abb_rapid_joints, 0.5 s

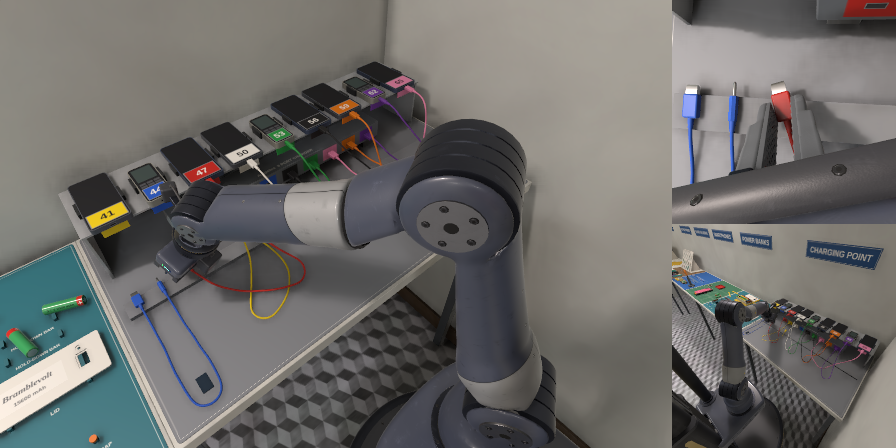R joints -27 27 82 -8 40 15, 569 234 39, 50 15 -85, 28 -96 0, 15. Torso joints 324. Base. Camera 59 309 597, 52 -44 -73, -66 -75 -2
MoveAbsJ [-26.8,26.5,82.3,-8.3,40.2,15.4], vmax, fine, tool0;
g_MoveTo 14.9;
Set_torso [324.3];
Set_base [0.0,0.0,0.0];

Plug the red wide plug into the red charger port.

MoveAbsJ [-22.5,27.5,77.6,-14.9,45.9,27.8], vmax, fine, tool0;
g_MoveTo 0.0;
Set_base [0.2,0.0,0.0];
